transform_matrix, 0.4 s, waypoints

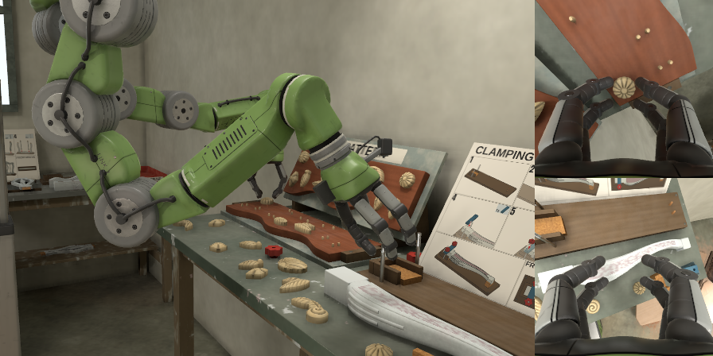R 428 -437 143, 46 -32 -83, -25 -94 22, 50, tips 18 -33 146, 18 33 147, -18 33 147, -18 -33 147. L 638 293 66, 0 0 -100, -84 54 0, 29, tips 19 22 147, 18 -22 146, -18 -23 146, -18 22 147. Base. Camera -113 -1001 371, 49 85 -17, 87 -50 2
right matrix: 0.848 -0.254 0.465 0.428 -0.108 -0.942 -0.317 -0.437 0.518 0.219 -0.827 0.143; gripper: 0.050; thumb: 0.018 -0.033 0.146; index: 0.018 0.033 0.147; middle: -0.018 0.033 0.147; ring: -0.018 -0.033 0.147
left matrix: -0.539 -0.842 0.003 0.638 -0.842 0.539 0.002 0.293 -0.003 -0.002 -1.000 0.066; gripper: 0.029; thumb: 0.019 0.022 0.147; index: 0.018 -0.022 0.146; middle: -0.018 -0.023 0.146; ring: -0.018 0.022 0.147
base: 0.000 0.000 0.000

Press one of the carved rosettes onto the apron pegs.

right matrix: 0.849 -0.252 0.465 0.428 -0.108 -0.943 -0.315 -0.436 0.518 0.217 -0.827 0.143; gripper: 0.049; thumb: 0.018 -0.033 0.147; index: 0.018 0.032 0.147; middle: -0.018 0.032 0.147; ring: -0.018 -0.032 0.147
left matrix: -0.560 -0.828 0.025 0.639 -0.828 0.561 0.010 0.293 -0.022 -0.015 -1.000 0.071; gripper: 0.025; thumb: 0.018 0.019 0.147; index: 0.018 -0.019 0.146; middle: -0.018 -0.020 0.147; ring: -0.018 0.019 0.147
